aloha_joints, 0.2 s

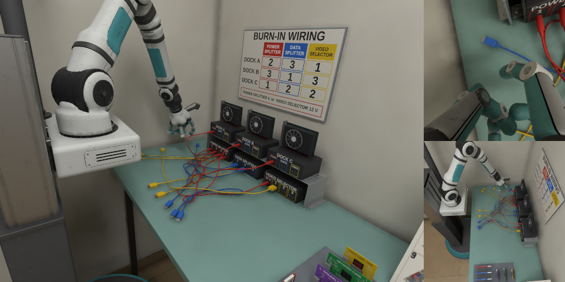R joints -35 32 121 85 -7 107, 534 295 897, 45 17 -88, -82 -32 -48, 39, tips 0 28 100, 23 -7 147, 16 22 108, -16 22 108, -23 -7 147. Torso joints 713. Base. Camera -43 -704 1305, 56 75 -36, 81 -58 6
[-0.605, 0.552, 2.112, 1.476, -0.114, 1.871, 0.25, 0.000, 0.028, 0.100, 0.023, -0.007, 0.147, 0.016, 0.022, 0.108, -0.016, 0.022, 0.108, -0.023, -0.007, 0.147, 0.713, 0.000, 0.000, 0.000]

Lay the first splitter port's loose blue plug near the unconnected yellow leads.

[-0.614, 0.610, 2.061, 1.319, -0.164, 2.096, 0.24, 0.000, 0.028, 0.100, 0.023, -0.008, 0.147, 0.016, 0.022, 0.108, -0.016, 0.022, 0.108, -0.022, -0.007, 0.147, 0.713, 0.000, 0.000, 0.000]
